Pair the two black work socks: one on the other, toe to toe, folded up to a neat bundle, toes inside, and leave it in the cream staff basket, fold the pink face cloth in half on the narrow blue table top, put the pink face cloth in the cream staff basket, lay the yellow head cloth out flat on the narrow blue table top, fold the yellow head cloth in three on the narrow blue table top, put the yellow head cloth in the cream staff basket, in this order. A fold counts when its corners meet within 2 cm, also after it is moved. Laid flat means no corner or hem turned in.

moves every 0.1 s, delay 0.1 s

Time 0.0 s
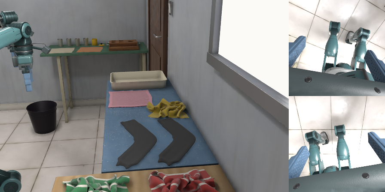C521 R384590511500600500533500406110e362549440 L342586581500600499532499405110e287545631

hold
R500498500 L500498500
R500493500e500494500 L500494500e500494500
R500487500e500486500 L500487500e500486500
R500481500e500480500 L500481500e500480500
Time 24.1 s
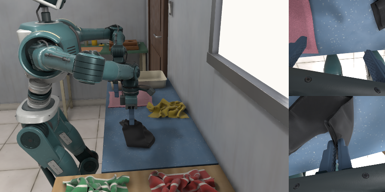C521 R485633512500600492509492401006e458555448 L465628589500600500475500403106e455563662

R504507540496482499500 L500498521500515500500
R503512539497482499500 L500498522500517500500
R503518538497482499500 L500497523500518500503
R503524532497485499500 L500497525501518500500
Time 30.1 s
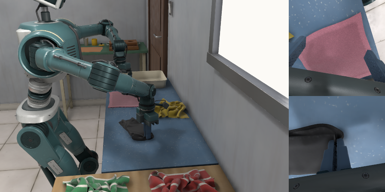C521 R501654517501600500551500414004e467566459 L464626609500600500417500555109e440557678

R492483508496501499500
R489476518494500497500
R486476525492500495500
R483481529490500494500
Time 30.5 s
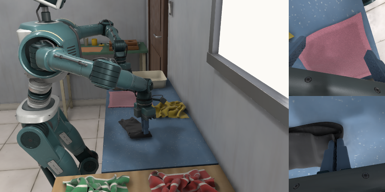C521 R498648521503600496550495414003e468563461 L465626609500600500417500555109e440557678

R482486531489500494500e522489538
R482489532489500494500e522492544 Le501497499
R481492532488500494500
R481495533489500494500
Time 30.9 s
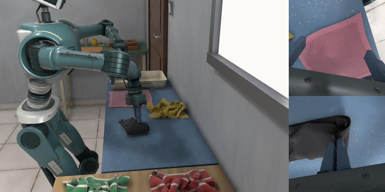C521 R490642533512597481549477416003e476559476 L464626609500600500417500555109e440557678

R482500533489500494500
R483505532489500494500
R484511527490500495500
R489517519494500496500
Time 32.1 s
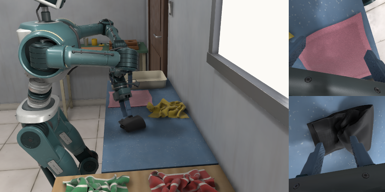C521 R477645556522589461545455423049e481565512 L465626609500600500417500555109e440556678

R502478496516500509507 L501500490
R504480490517500509500 L501500488500501500500
R505482486517502509508 L503500485
R503483479516505509500 L506501479500503500500
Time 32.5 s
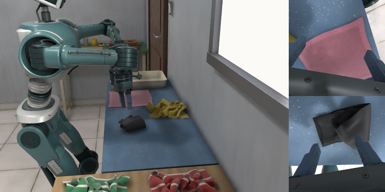C521 R477635556512597480549477416065e481560496 L465626605500600500417500556109e444557675

R501486470514509507507 L509501472500505500500
R496490461509514504500 L513502465500508500500
R492494455504517502507 L516502461500510500500
R490496453501519501500 L517502461500510500500
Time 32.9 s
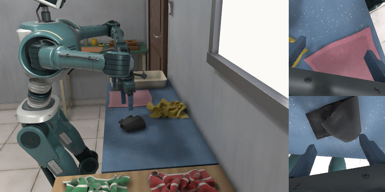C521 R477629544501600499539499408080e475559471 L469626594500600500421500561109e452558666

R490497453500520501506 L517502462500510499500e521501464
R489497453499520500500 L516502463500510499500e518500463
R489497453499520500507 L516502463500510499500e516500463
R490497453500519500500 L516502462499510500500
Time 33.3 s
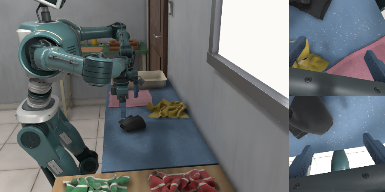C521 R473627524500600500512500401093e461559451 L476627578500600501431499572109e462558650

R490497454500519500506 L517502463499510500500
R490497455499519500500 L517501464500510500500
R491498458499518501504 L515501466500509499500
R492498464500515501500 L512501471500508499500
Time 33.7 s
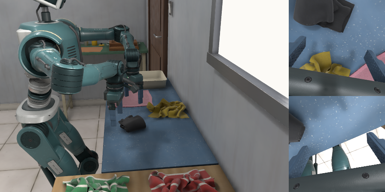C521 R469626505500600500484500401106e441559436 L484628562499600500443499582109e467560634

R494499474500511500500 L509501480500506499500
R497499487 L505501491
hold
hold
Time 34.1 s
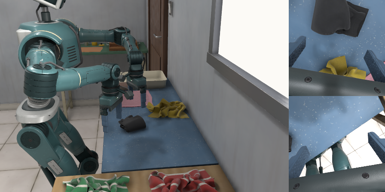C521 R467626493500600501468501405110e428559430 L487628553500600501450500586109e468561625

L500500500
L496503500
L488511503
L479520506
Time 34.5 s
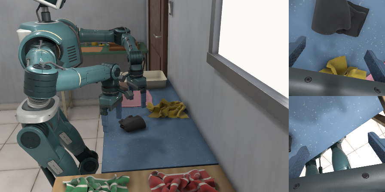C521 R467626493500600500468500405110e428559430 L487629553500600500450500586109e468562625

L473525508e499508508
Re502499500 L471528508
L473530507
L479530507
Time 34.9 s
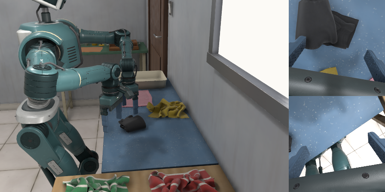C521 R467626493500600500468500405110e428560430 L477639556501600501450500586109e468565628

L488528506500500501500
L497521506500501501500
L501511509500503500500
L503503513500505500500
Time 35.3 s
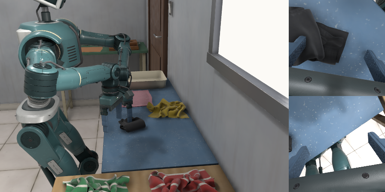C521 R467626493500600500468500405110e428559430 L471650559500600500450500587109e467571630

L504500515500506500500
L505500516500506500500
L505500516500506500500
L504500515500506500500
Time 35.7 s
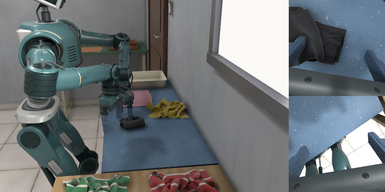C521 R467626493500600500468500405110e428559430 L472650564500600500457500590109e466571635

L504500515501506500500
L504496513501505500500
L502484507
L503473498500500500500
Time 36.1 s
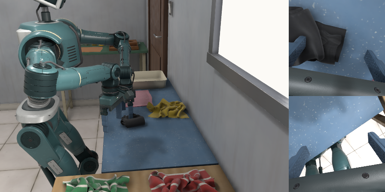C521 R467626493500600500468500405110e428559430 L474650570500600500465500594109e465569640

L510468486500496500500
L517468477500493500500
L523471471500491500500
L523476470500491500500
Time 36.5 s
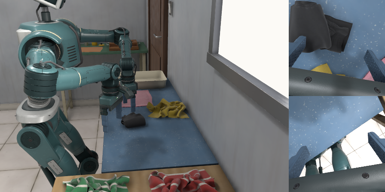C521 R467626493500600500468500405110e428559430 L478638566500600500461500592109e466563638

L521480473500492500500e505489471
L516485480500494500500
L508492490
L502498497
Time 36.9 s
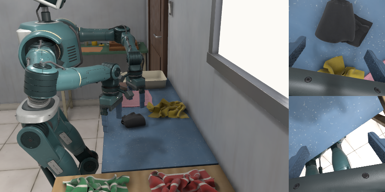C521 R467626493500600500468500405110e428559430 L487629555500600500450500587109e468559627

hold
hold
hold
hold
L497505503498505499466
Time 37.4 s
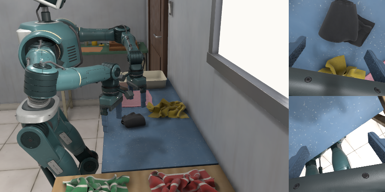C521 R467626493500600500468500405110e428559430 L487628555500600500450500587109e468559626

L494510505496511498500
L491514507494514498500
L491514507494515498500
L490515507494516498500
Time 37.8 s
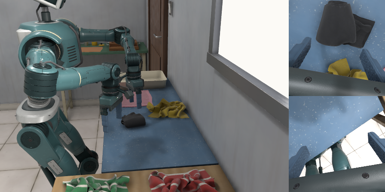C521 R467626493500600500468500405110e428559430 L485633557502600494464507593087e468561631

L490515507493516498500
L490517507493516498500
L491520507494515499500
L493526506495513499500
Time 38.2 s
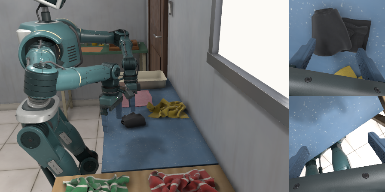C521 R467626493500600500468500405110e428559430 L481639559503599484486517598075e465566639

L495531505496510500500
L496530503
L499524501499502500500
L500513502498500500500
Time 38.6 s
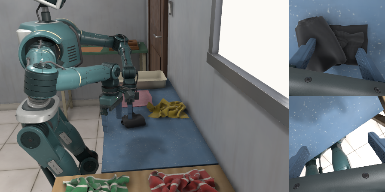C521 R467626493500600500468500405110e428559430 L479651561500598478498522598075e463574643

L500504504497500500491
L500504506496500500500e496500511
L500504507495500500490
L500504507494500500490
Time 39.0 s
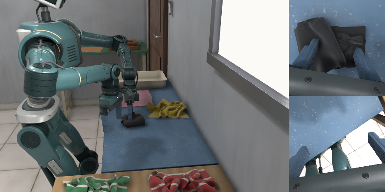C521 R467625493500600500468500405110e428559430 L479652563501597475498525597062e462575645

L500504507494500500490
L500504506493500500490
L500503505493499501490
L500502503495499501500
